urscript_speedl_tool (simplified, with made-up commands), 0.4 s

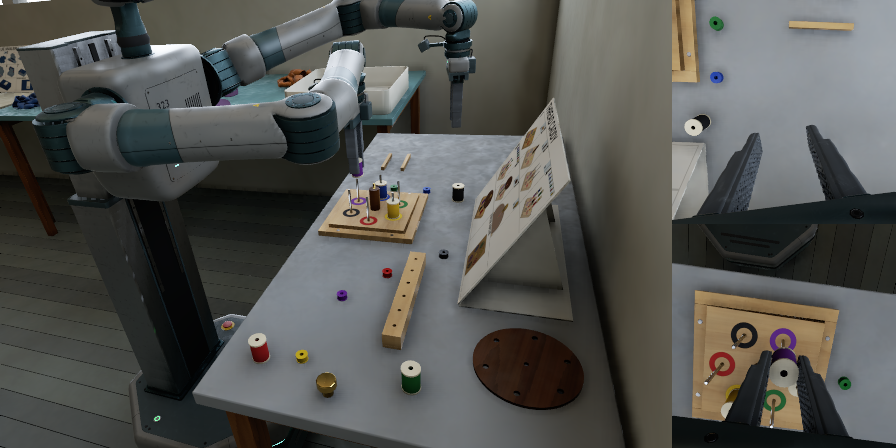R 6 462 1079, 0 100 0, 33 0 94, 29. L 284 420 1237, 0 100 0, 14 0 99, 52. Base. Camera 583, -5 50 86, 100 10 0

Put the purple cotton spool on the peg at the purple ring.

right: speedl(in_tool([0.004, -0.006, 0.031, 0.00, 0.00, 0.00]), a=5)
right: rq_move(208)
left: speedl(in_tool([0.000, 0.000, 0.000, 0.00, 0.00, 0.00]), a=5)
left: rq_move(152)
set_base([0.000, 0.000, 0.000])
